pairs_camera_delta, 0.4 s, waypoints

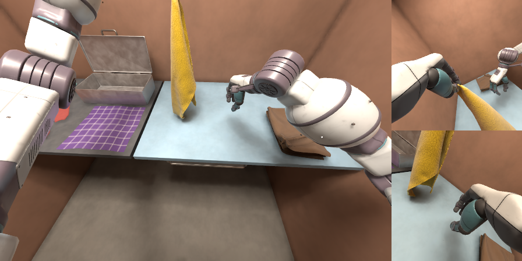R 160 -119 571, -2 51 86, -12 -85 51, 31, tips 22 32 154, 30 84 155, 6 83 154. L -72 -454 419, 50 56 66, -86 35 36, 0, tips 19 -55 151, 29 -67 154, 6 -66 154. Base. Head 3 49. Camera 1405, 0 -66 -75

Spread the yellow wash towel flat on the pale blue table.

R: position x=+0 y=+0 z=+0 grip=-1 thumb thumb_x=+0 thumb_y=+0 thumb_z=+0 index index_x=+0 index_y=+0 index_z=+0 middle middle_x=+0 middle_y=+0 middle_z=+0 | L: position x=+0 y=+0 z=+0 rotation rx=+0.0 ry=+0.0 rz=+0.1 thumb thumb_x=+7 thumb_y=-31 thumb_z=-16 index index_x=-1 index_y=+23 index_z=-12 middle middle_x=+1 middle_y=+10 middle_z=-5 | base forward=+0 left=+0 turn_left=+0.0
